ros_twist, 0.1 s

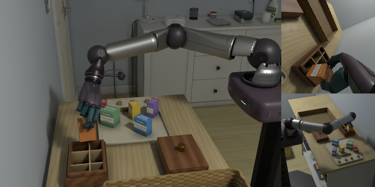R 711 52 143, 40 5 -92, -12 99 0, 41, tips 15 18 125, 24 74 125, 6 74 125, -10 43 56, -22 41 51. Base. Camera 681 1018 725, -15 -88 -45, -99 16 0

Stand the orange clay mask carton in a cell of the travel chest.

twist: {linear: {x: 0.030, y: 0.037, z: -0.035}, angular: {x: -0.02, y: 0.00, z: -0.14}}
gripper: {position: 0.026}
thumb: {thumb_x: 0.000, thumb_y: 0.000, thumb_z: 0.000}
index: {index_x: 0.000, index_y: 0.000, index_z: 0.000}
middle: {middle_x: 0.000, middle_y: 0.000, middle_z: 0.000}
ring: {ring_x: 0.000, ring_y: 0.000, ring_z: 0.000}
little: {little_x: 0.000, little_y: 0.000, little_z: 0.000}
cmd_vel: {linear: {x: 0.000, y: 0.000}, angular: {z: 0.00}}
